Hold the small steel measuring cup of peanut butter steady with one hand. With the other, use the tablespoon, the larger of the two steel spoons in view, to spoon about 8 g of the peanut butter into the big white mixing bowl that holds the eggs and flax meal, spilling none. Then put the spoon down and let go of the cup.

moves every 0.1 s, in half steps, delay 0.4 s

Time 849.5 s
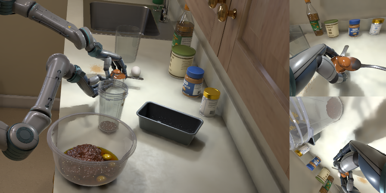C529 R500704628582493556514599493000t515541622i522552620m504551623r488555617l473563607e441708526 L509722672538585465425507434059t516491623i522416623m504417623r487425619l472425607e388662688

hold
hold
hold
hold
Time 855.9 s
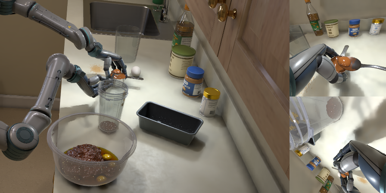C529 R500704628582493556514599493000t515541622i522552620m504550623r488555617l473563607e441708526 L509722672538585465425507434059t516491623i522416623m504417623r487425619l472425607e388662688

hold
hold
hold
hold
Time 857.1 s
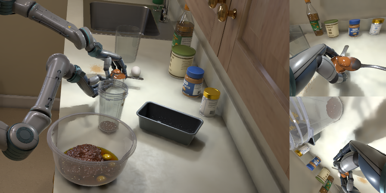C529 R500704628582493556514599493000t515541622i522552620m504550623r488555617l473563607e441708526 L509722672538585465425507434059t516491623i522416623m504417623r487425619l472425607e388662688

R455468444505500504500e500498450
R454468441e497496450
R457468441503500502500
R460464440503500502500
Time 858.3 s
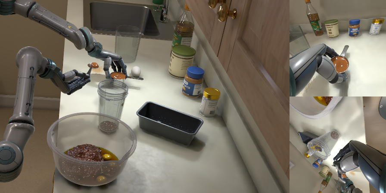C529 R480684592578495562510599496000t515541622i522552620m504550623r488555617l473563607e438703495 L509722672538585465425507434059t516491623i522416623m504417623r487425619l472425607e388662688

R527464396493480500500e413440413
R531470394494480498500e407444424
R535478392494482498500e416452442
R538482391494482498500e429464462 Le500500500
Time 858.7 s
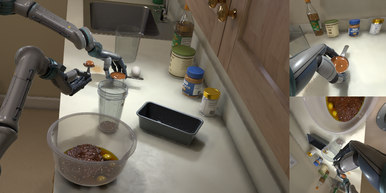C529 R483673572569497572511599493000t515541622i522552620m504550623r488555617l473563607e428692473 L509722672538585465425507434059t516491623i522416623m504417623r487425619l472425607e388662688

R539488394494482498500e445476477
R539488394492482497500e462486487
R539490397492482497500
R539488397492482497500
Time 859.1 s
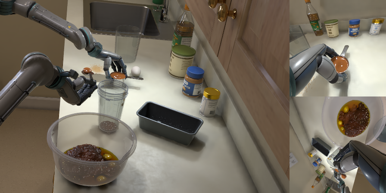C529 R489667550558501582514599489000t515541622i522552620m504550623r488555617l473563607e409680457 L509722672538585465425507434059t516491623i522416623m504417623r487425619l472425607e388662688

R536488405490482497500
R534490413485484494500
R530492435477490491500
R525494459470494487500
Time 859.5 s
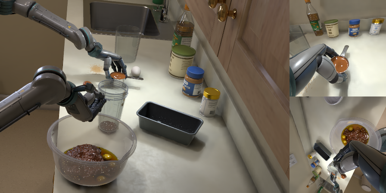C529 R497664527546504589517598486000t515541622i522552620m504550623r488555617l473563607e401676453 L509722672538585465425507434059t516491623i522416623m504417623r487425619l472425607e388661688

R518496479465498484500
R514498491464500481500
R508498503466500482500
R502498511466500485500
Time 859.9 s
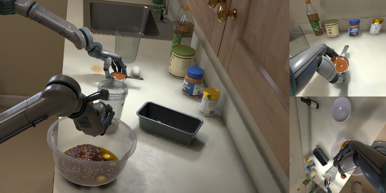C529 R504662510537514592525594476000t515541622i522553620m504550623r488555617l473563607e404675455 L509722672538585465425507434059t516491623i522416623m504417623r487425619l472425607e388662688

R496498519465502484500
R491498526465502484500
R485498534465502484500
R482498541465502484500
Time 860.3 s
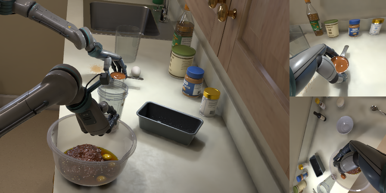C529 R506663508540532586537580453000t515541622i522553620m504550623r488555617l473563607e407674456 L509722672538585465425507434059t516491623i522416623m504417623r487425619l472425607e388661688

R479498545466502485500
R478498546466500485500
R478498546465500484500
R478500543465502484500
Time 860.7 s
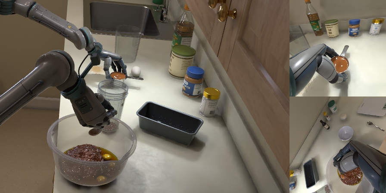C529 R504663513546549574545560433000t515541622i522553620m504550623r488555617l473563607e408673456 L509722672538585465425507434059t516491623i522416623m504417623r487425619l472425607e388661688

R478500546466502485500
R478500546466502485500
R478500546464502485500
R479500545464502485500
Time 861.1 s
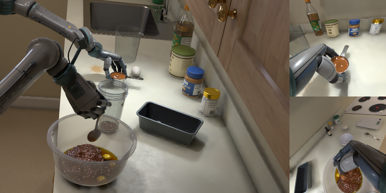C529 R499663523553560560550534421000t515541622i522553621m504550623r488555617l473563607e410671458 L509722672538585465425507434059t516491623i522416623m504417623r487425619l472425607e388661688

R480502540468500486500
R485502534474500488500e523486522
R491500518 Lt498491498i499512499
R498502506496500499500i498481491m502478485
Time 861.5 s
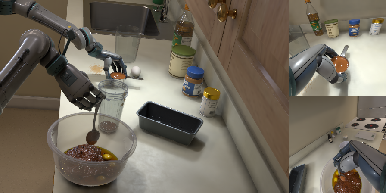C529 R494663531561567542551507414000t515541622i522553621m504550623r488555617l473563607e416667462 L509722672538585465425507434059t516491623i522416623m504417623r487425619l472425607e388661688

R500500500 Li499511500
Lt498493498i499510500m500503499
Rm502479486 Lt498494498i500510500m500502499
Lt498495499i500509500m500502500
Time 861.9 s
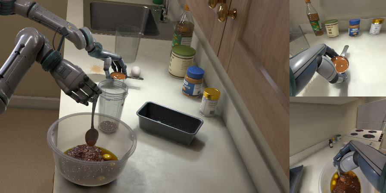C529 R492664537566568531551490414000t515542622i522553621m504550623r488555617l473563607e420664466 L509722672538585465425507434059t516491623i522417623m504417623r487425619l472425607e388662688

Lt498494499i500510500
Lt498490498i499511500m500503500
hold
Lt498492498i499510500
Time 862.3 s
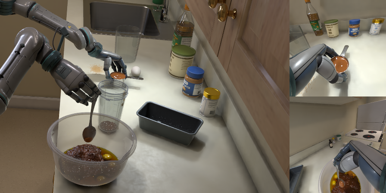C529 R492664537566568531551490414000t516542621i519555621m504549622r488555617l473563607e420664466 L509722672538585465425507434059t517491623i522416623m504417623r487425619l472425607e388662688

Lt498493499
Rt503536476 Lt498494499
hold
Lt498494499i500509500m500502500
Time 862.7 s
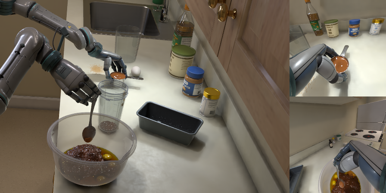C529 R492664537566568531551490414000t516542621i519555621m504549622r488555617l473563607e420664466 L509722672538585465425507434059t516491623i521416623m504417623r487425619l472425607e388662688

Lt498495499
hold
hold
Lt498496499i499508500
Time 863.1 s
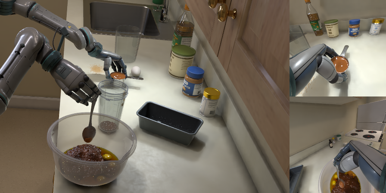C529 R492664537566568531551490414000t515542621i519555621m504549622r488555617l473563607e420664466 L509722672538585465425507434059t516491623i521416623m504417623r487425619l472425607e388662688

hold
hold
hold
Lt498494498i500509500
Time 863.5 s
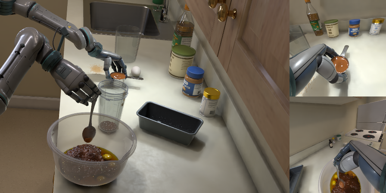C529 R492664537566568531551490414000t515542621i519555621m504549622r488555617l473563607e420664466 L509722672538585465425507434060t516491623i522416623m504417623r487425619l472425607e388662688

hold
Rt502536476m502480487 Lt498493499
Lt498489498i499511500m500503499
Lt499483497i499514499m500505499
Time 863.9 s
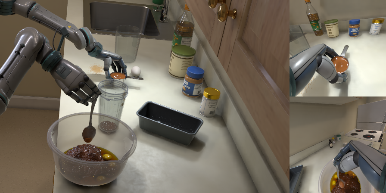C529 R492664537566568531551490414000t515542621i519555621m504549622r488555617l473563607e420664466 L509722672538585465425507434060t516492623i521416623m504417623r487425619l472425607e388662688

Lt499485497
Lt498488498i500513500m501504500
Lt498491498i500511500
Lt498492498i500510500m500503499
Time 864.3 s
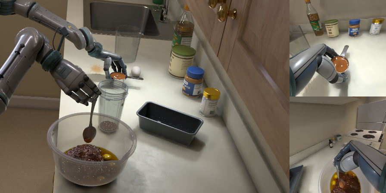C529 R492664537566568531551490414000t515542621i519555621m504550623r488555617l473563607e420664466 L509722672538585465425507434059t516491623i522416623m504417623r487425619l472425607e388662688

Lt498494499i499510500m500502500
Lt498495499
Li499509500
Lt498496499
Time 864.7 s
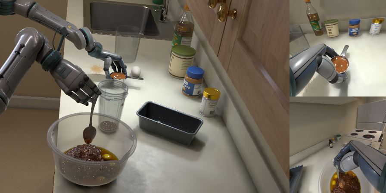C529 R492664537566568531551490414000t515542621i519555621m504550623r488555617l473563607e420664466 L509722672538585465425507434059t516491623i522416623m504417623r487425619l472425607e388662688

hold
Rt501536477m502480487
Li500508500
hold
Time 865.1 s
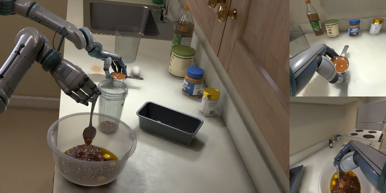C529 R492664537566568531551490414000t515542621i519555621m504550623r488555617l473563607e420664466 L509722672538585465425507434060t516491623i522416623m504417623r487425619l472425607e388662688

hold
Li499508500
hold
hold
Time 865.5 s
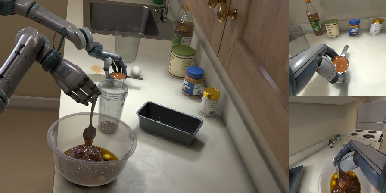C529 R492664537566568531551490414000t515542621i519555621m504550623r488555617l473563607e420664466 L509722672538585465425507434060t516492623i522417623m504417623r487425619l472425607e388662688

hold
hold
hold
hold
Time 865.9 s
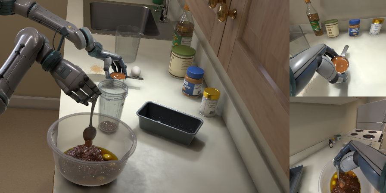C529 R492664537566568531551490414000t515542621i519555621m504550623r488555617l473563607e420664466 L509722672538585465425507434060t516492623i522417623m504417623r487425619l472425607e388662688

hold
hold
hold
hold
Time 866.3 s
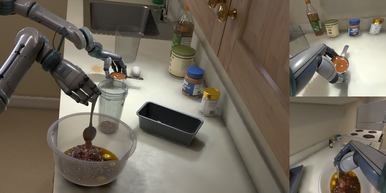C529 R492664537566568531551490414000t515542621i519555621m504550623r488555617l473563607e420664466 L509722672538585465425507434060t516492623i522417623m504417623r487425619l472425607e388662688

hold
hold
Rt500535477i500479491m502481488
hold
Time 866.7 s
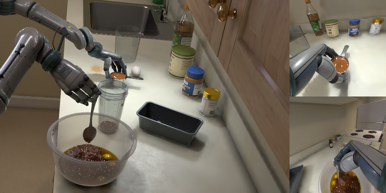C529 R492664537566568531551490414000t515542621i519555621m504550623r488555617l473563607e420664466 L509722672538585465425507434060t516492623i522417623m504417623r487425619l472425607e388662688

hold
hold
Ri498481492m502480487
hold
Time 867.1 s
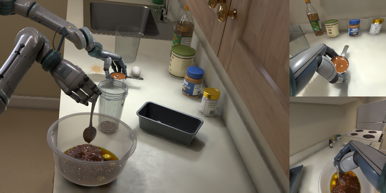C529 R492664537566568531551490414000t515542621i521554621m504550623r488555617l473563607e420664466 L509722672538585465425507434060t516492623i522417623m504417623r487425619l472425607e388662688

hold
hold
hold
hold
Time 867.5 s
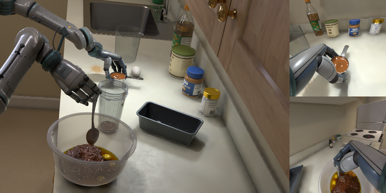C529 R492664537566568531551490414000t514542621i521553621m504550623r488555617l473563607e420664466 L509722672538585465425507434060t516492623i522417623m504417623r487425619l472425607e388662688

hold
hold
hold
hold
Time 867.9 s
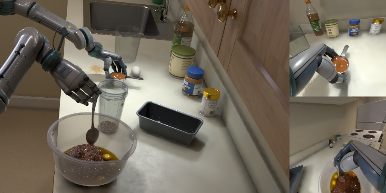C529 R492664537566568531551490414000t514542621i521553621m504550623r488555617l473563607e420664466 L509722672538585465425507434060t516492623i522417623m504417623r487425619l472425607e388662688

hold
hold
hold
hold
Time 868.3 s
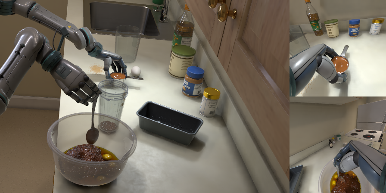C529 R492664537566568531551490414000t514542621i521553621m504550623r488555617l473563607e420664466 L509722672538585465425507434060t516492623i522417623m504417623r487425619l472425607e388662688

hold
hold
hold
R502432501484500495500
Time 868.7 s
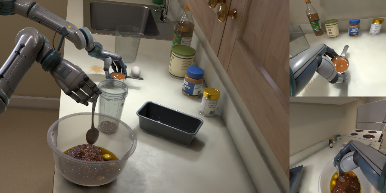C529 R492664537566568531551490414000t514542621i521553621m504550623r488555617l473563607e420664466 L509722672538585465425507434060t516492623i522417623m504417623r487425619l472425607e388662688

R500386503472498491500
R498474506480498493500
R498576503
R502524497e502512497
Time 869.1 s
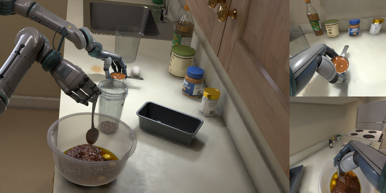C529 R492662536566569530551488415000t514542621i521553621m504550623r488555617l473563607e420664466 L509722672538585465425507434060t516492623i522417623m504417623r487425619l472425607e388662688

R504430495e507474518
R498482503e504496505
R496570505 Lt500496499
R503522500
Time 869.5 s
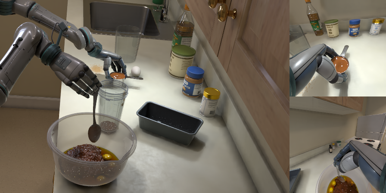C529 R492660537569569522551476417000t514542621i521553621m504550623r488555617l473563607e421659468 L509722672538585465425507434060t516492623i521417623m504417623r487425619l472425607e388662688

R505430496
R499484502 Lt499494499i500508500
R496582505 Lt499493498i500509500
R500590500t502536477m502479486 Lt498492498
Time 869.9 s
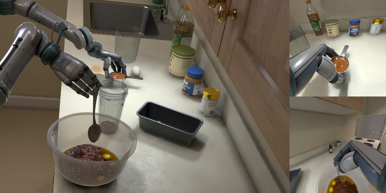C529 R492660537569569522551476417000t514542621i521553621m504550623r488555617l473563607e421660468 L509722672539585465425507434060t517492623i521417623m504417623r487425619l472425607e388662688

R502536497
Lm500502499
R498498503499500502500 Lt499491499i499510500m500503499
Lt499490498i499511500
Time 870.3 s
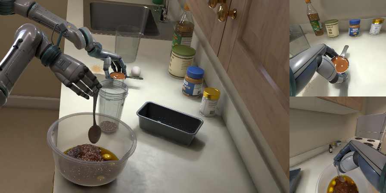C529 R492662537569569522551476417000t514542621i521553621m504550623r488555617l473563607e421660468 L509722672539585465425507434059t517491623i522417623m504417623r487425619l472425607e388662688

Lt499488498i499512500
Lt499489498
Lt499491498i500511500
hold
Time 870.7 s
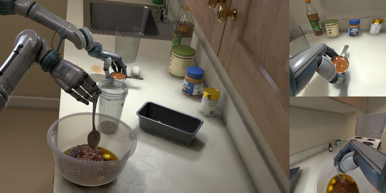C529 R492663537569569522551476417000t514542621i521553621m504550623r488555617l473563607e421661467 L509722672538585465425507434059t516491623i522416623m504417623r487425619l472425607e388662688

hold
hold
hold
hold
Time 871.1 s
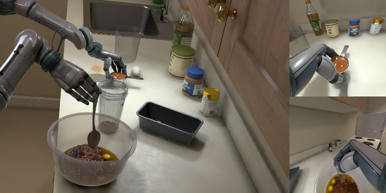C529 R492664537569569522551476417000t514542621i521553621m504550623r488555617l473563607e421661467 L509722672538585465425507434059t517491623i522416623m504417623r487425619l472425607e388662688

hold
hold
hold
hold
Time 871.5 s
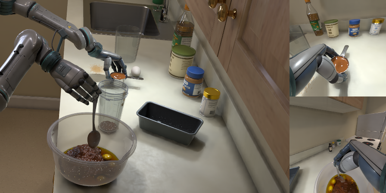C529 R492664537569569522551476417000t514542621i521553621m504550623r488555617l473563607e421661467 L509722672538585465425507434059t517491623i522416623m504417623r487425619l472425607e388662688

hold
hold
hold
hold
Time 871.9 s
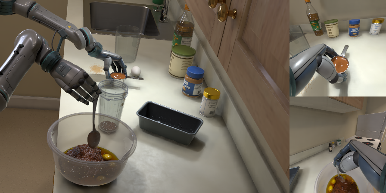C529 R492664537569569522551476417000t514542621i521553621m504550623r488555617l473563607e421661467 L509722672538585465425507434059t517491623i522416623m504417623r487425619l472425607e388662688

hold
hold
hold
hold
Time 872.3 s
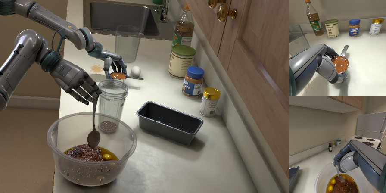C529 R492664537569569522551476417000t514542621i521553621m504550623r488555617l473563607e421661467 L509722672538585465425507434059t517491623i522416623m504417623r487425619l472425607e388662688

hold
hold
hold
hold
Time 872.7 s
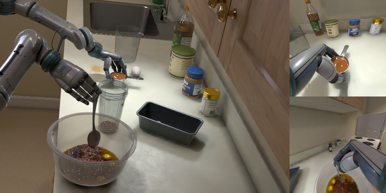C529 R492664537569569522551476417000t514542621i521553621m504550623r488555617l473563607e421661467 L509722672538585465425507434059t517491623i522416623m504417623r487425619l472425607e388662688

hold
hold
hold
hold
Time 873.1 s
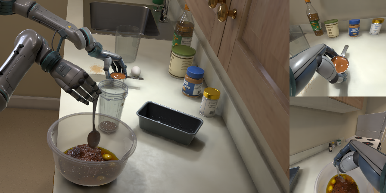C529 R492664537569569522551476417000t514542621i521553621m504550623r488555617l473563607e421661467 L509722672538585465425507434059t517491623i522416623m504417623r487425619l472425607e388662688

hold
hold
hold
hold
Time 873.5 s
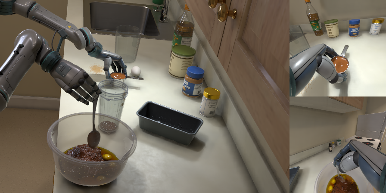C529 R492664537569569522551476417000t514542621i521553621m504550623r488555617l473563607e421661467 L509722672538585465425507434059t517491623i522416623m504417623r487425619l472425607e388662688

hold
hold
Lt498491498
hold
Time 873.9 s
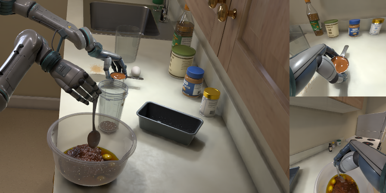C529 R492664537569569522551476417000t514542621i521553621m504550623r488555617l473563607e421661467 L509722672538585465425507434059t517491623i522416623m504417623r487425619l472425607e388662688

hold
hold
hold
hold
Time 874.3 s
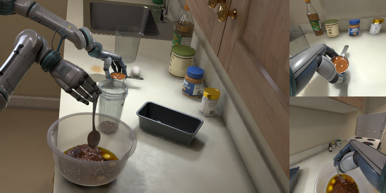C529 R492664537569569522551476417000t514542621i521553621m504550623r488555617l473563607e421661467 L509722672538585465425507434059t517491623i522416623m504417623r487425619l472425607e388662688

hold
hold
hold
hold
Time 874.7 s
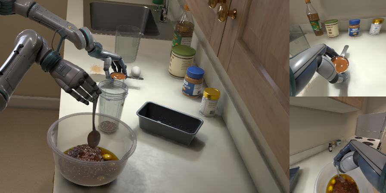C529 R492664537569569522551476417000t514542621i521553621m504550623r488555617l473563607e421661467 L509722672538585465425507434059t516491623i522416623m504417623r487425619l472425607e388662688

hold
hold
hold
hold
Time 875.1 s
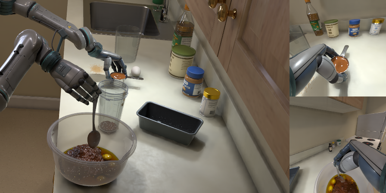C529 R492664537569569522551476417000t514542621i521553621m504550623r488555617l473563607e421661467 L509722672538585465425507434059t516491623i522416623m504417623r487425619l472425607e388662688

hold
hold
hold
hold
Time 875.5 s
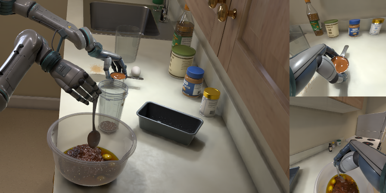C529 R492664537569569522551476417000t514542621i521553621m504550623r488555617l473563607e421661467 L509722672538585465425507434059t516491623i522416623m504417623r487425619l472425607e388662688

hold
Rt502535478m502478485
hold
hold
